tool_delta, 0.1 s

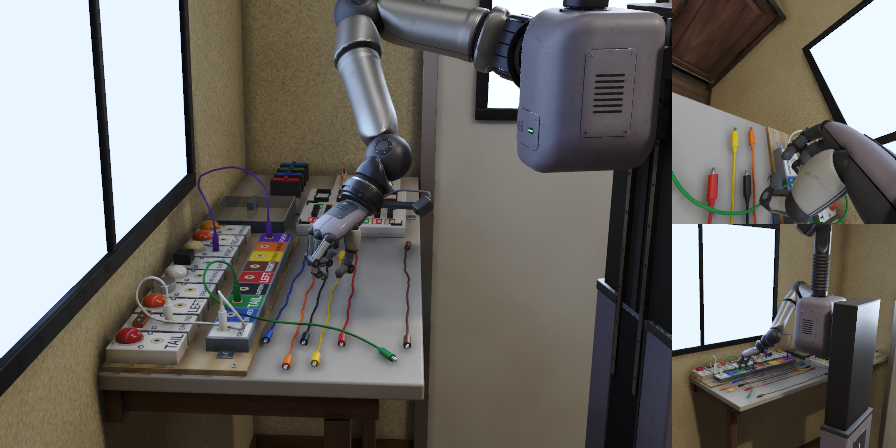R -10 452 1266, -15 99 -6, -71 -15 -69, 10, tips 14 24 91, 14 56 91, 5 36 62, -8 34 56. Base. Camera 543, 0 28 96, 100 0 0

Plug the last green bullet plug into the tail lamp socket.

R556488511505536519501t500499500i500500500m500500500r500500500
